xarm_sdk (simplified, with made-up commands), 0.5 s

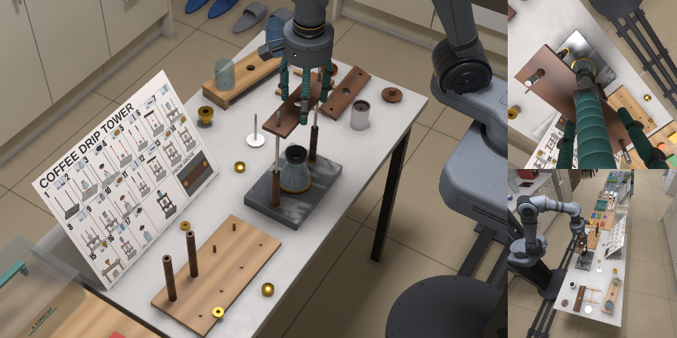R 477 173 292, -1 0 -100, -100 0 1, 81. Base. Camera -74 1192 1369, 37 -55 -74, -83 -56 0
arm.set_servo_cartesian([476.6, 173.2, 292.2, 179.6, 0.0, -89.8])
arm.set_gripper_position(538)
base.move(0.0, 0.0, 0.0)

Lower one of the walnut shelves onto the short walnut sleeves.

arm.set_servo_cartesian([477.1, 172.5, 232.7, 179.7, 0.1, -89.8])
arm.set_gripper_position(502)
base.move(0.0, 0.2, 0.0)
